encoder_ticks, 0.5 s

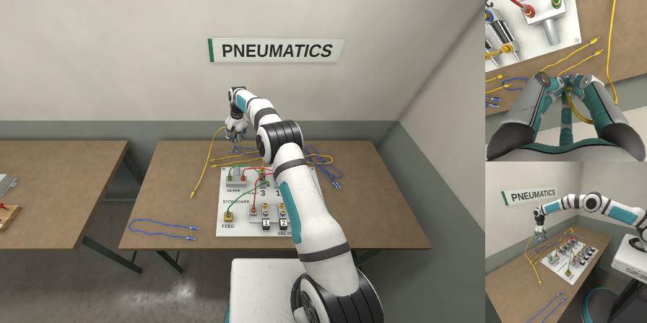R joints -16 65 45 5 68 -7, 764 229 214, 0 9 -100, 93 36 4, 11, tips 0 -9 143, 10 -3 146, 10 11 146, -9 14 145, -10 -3 146. Torso joints 842. Base. Camera 21 189 933, 64 0 -77, 0 -100 0
1863,2790,2563,2109,2820,1972,11,0,-9,143,10,-3,146,10,11,146,-9,14,145,-10,-3,146,842,0,0,2048

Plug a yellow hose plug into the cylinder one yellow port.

1988,2701,2746,2158,2675,1621,0,0,-3,140,-7,2,134,-9,-1,132,3,6,137,11,-1,132,842,0,0,2048
